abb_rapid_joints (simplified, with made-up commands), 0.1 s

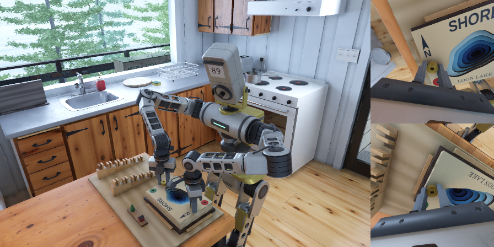R joints 113 18 -116 101 -71 69 33, 415 -46 74, 0 0 -100, -64 77 0, 25. L joints 107 41 -110 109 -80 78 35, 416 158 75, 0 0 -100, -50 -87 0, 27. Torso joints 443. Base. Camera 927 770 802, -56 -71 -42, -77 63 -3
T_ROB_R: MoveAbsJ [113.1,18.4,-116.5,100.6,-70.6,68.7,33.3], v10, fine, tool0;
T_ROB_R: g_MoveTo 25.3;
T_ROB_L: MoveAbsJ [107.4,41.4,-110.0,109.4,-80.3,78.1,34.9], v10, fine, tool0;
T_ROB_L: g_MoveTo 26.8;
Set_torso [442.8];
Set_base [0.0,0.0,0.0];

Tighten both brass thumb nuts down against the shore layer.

T_ROB_R: MoveAbsJ [115.2,17.1,-119.5,100.6,-68.3,66.1,59.9], v150, fine, tool0;
T_ROB_R: g_MoveTo 0.0;
T_ROB_L: MoveAbsJ [106.4,42.0,-109.2,109.6,-81.1,78.6,7.4], v40, fine, tool0;
T_ROB_L: g_MoveTo 0.0;
Set_torso [444.5];
Set_base [0.1,0.0,0.0];
